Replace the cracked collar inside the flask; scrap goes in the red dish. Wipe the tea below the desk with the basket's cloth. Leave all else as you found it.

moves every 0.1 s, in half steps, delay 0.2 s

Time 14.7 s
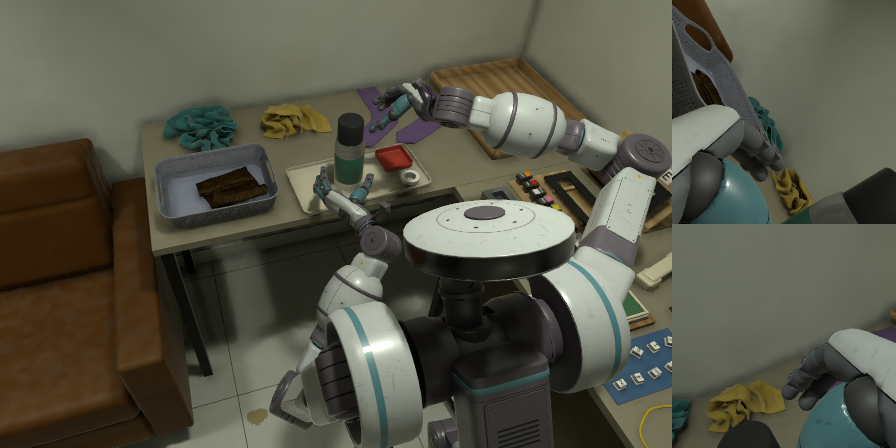C547 R531706543424564513517500599096t521500653i530616655m506616654e676694484 L513741525512500599599500488110t521507653i530377655m506377654e481809394

R455532509 L512498576t500491500i500508500m500508500e518480554
R459532506 L509498563t500490500i500509500m500510500e517482546
R463530504 L507500547t500490500i500509500m500511500e513486534
R477518504 L503500526t500489500i500510500m500511500
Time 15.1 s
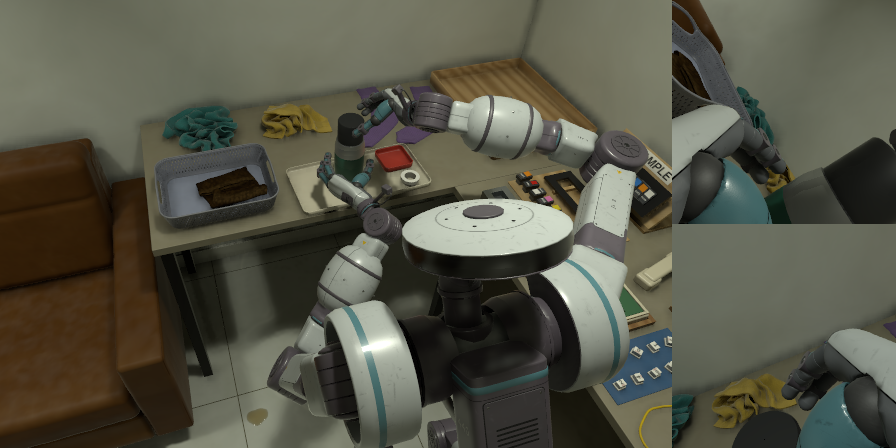C547 R521713546424564513517500599096t521500653i530616655m506616654e667697489 L515741541512500599599501488095t522499653i530384655m506384654e484804406

L503500508500500500500t500489500i500498500m500499500
Lt500491500i500503500m500501500
Rt500502500i500498500m500498500 Lt501472498i500517500m500509499
R500502500t500506500i500494500m500495500 Lt503457493i500531498m500518498
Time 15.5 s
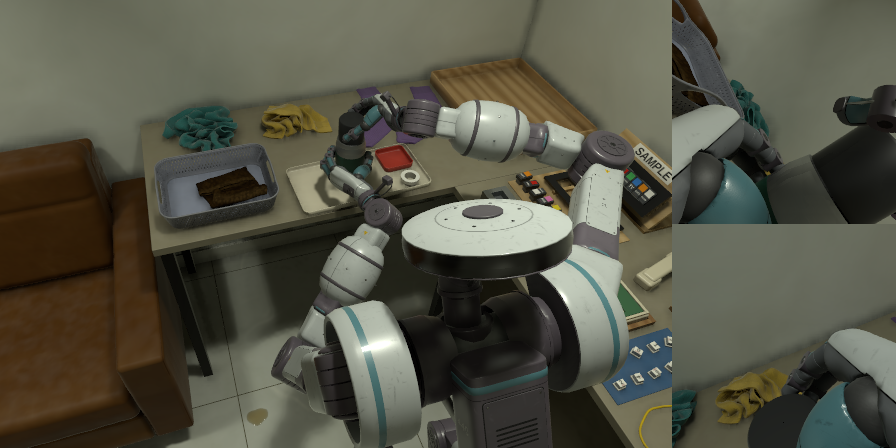C547 R517716547424564513517500599096t521500653i530616655m506616654e665698490 L516741546512500599599501488083t522491653i530388655m506388655e485803408

R498502500t500509500i500491500m500492500 Lt503452491i500534497m500519498
Rt500510500i500490500m500490500 Lt504450490i499534496m500520497
Rt500511500i500500501m500501500 Lt504449489
Rt500511500i500502500
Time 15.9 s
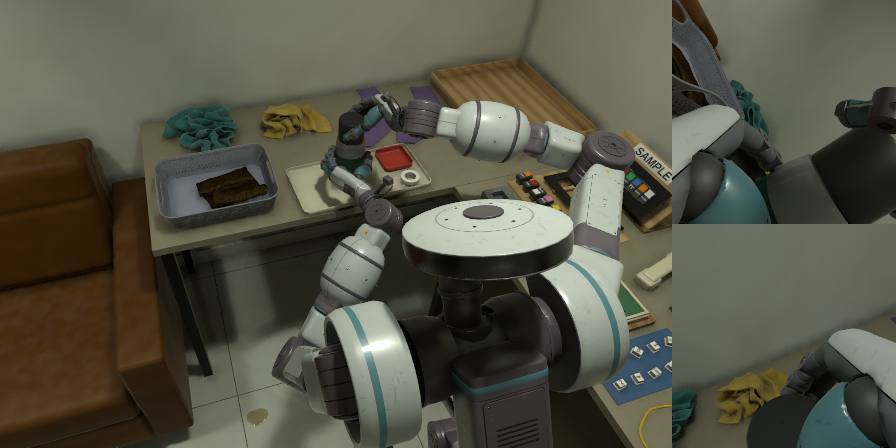C547 R517716547424564513517500599083t522507653i530610654m506611654e665698490 L516741546512500599599500488079t522491653i530391655m506391655e485803408

Rt500510500
Rt500509500i500501500
Ri500494501m500496500
Rt501521496i500482500m500489499
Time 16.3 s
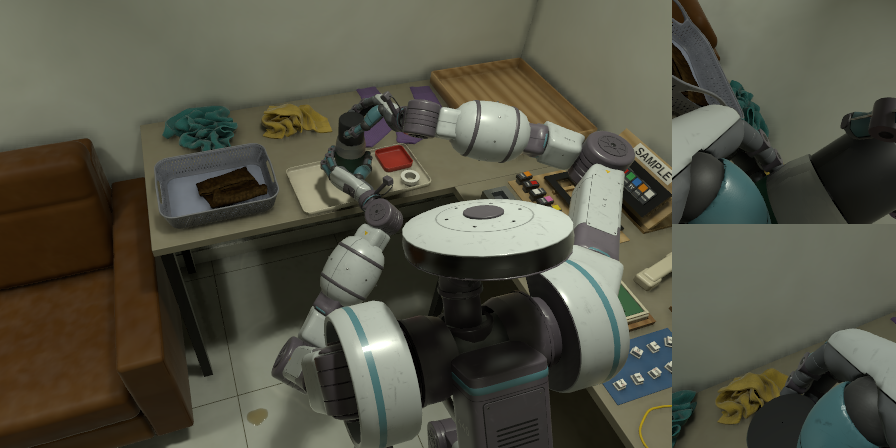C547 R517716547424564513517500599072t522520653i530611655m506613654e665698490 L516741546512500599599501488079t521490653i529391655m505391655e485803408

Rt503537489i499470497m500483498
Rt504542487i499469497m500483498
Rt504544485i499466495m500479497
hold
